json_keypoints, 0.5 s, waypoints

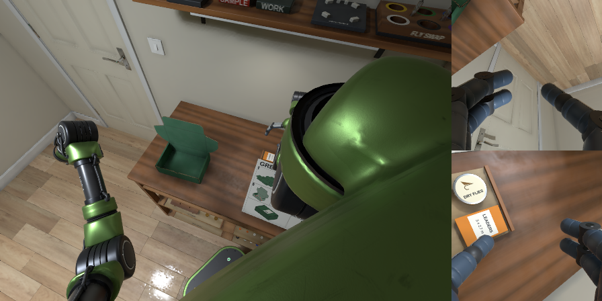R 374 -626 948, 36 45 -82, 87 15 47, 70, tips 0 -44 145, 12 43 147, -12 43 147. L 706 80 1130, 39 -10 -92, 24 97 0, 30, tips 0 24 145, 12 -23 146, -12 -23 146. Base. Head -41 57. Camera 87 -49 1772, 40 -35 -84, -66 -75 0
{"right": {"points": [330.4, -680.1, 1046.2, 334.5, -633.0, 927.2, 412.6, -619.3, 969.1], "thumb": [0.0, -44.0, 145.4], "index": [11.5, 42.9, 146.7], "middle": [-11.5, 42.7, 146.7]}, "left": {"points": [659.2, 92.1, 1239.9, 712.0, 104.7, 1130.0, 700.3, 56.2, 1130.2], "thumb": [0.0, 24.0, 144.9], "index": [11.5, -22.8, 146.4], "middle": [-11.5, -22.9, 146.3]}, "base": [0.0, 0.0, 0.000], "head": [-0.721, 1.001]}

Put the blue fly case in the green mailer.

{"right": {"points": [263.0, -709.7, 1018.8, 259.5, -660.7, 900.4, 338.8, -700.4, 915.9], "thumb": [0.0, -44.3, 145.4], "index": [11.5, 43.2, 146.7], "middle": [-11.5, 43.0, 146.7]}, "left": {"points": [658.3, 92.4, 1239.6, 711.2, 105.1, 1129.7, 699.3, 56.2, 1129.8], "thumb": [0.0, 25.0, 144.9], "index": [11.5, -22.4, 146.3], "middle": [-11.5, -24.3, 146.1]}, "base": [0.1, 0.1, 0.000]}
